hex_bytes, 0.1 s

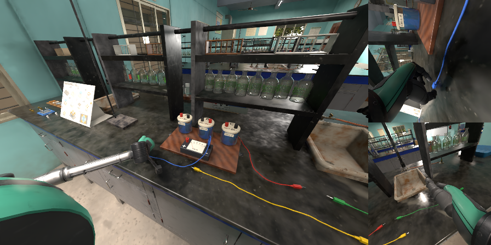R 616 253 -13, -25 70 67, 94 0 35, 0, tips 64 96 80, 23 80 105, 4 84 111, -14 78 105, -31 69 91. L -233 459 458, -64 71 31, -44 0 -90, 16, tips 16 -26 124, 16 -69 125, 6 -43 74, -10 -40 66, -22 -39 60. Base. Head 25 28. Camera 485, -2 53 85, 100 3 0

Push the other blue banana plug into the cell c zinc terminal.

800800800800800800FFF80080080080080080080080080080080080080080080081B7F880B800800800D65800800800800800800800800800800800800800800800800800800800800
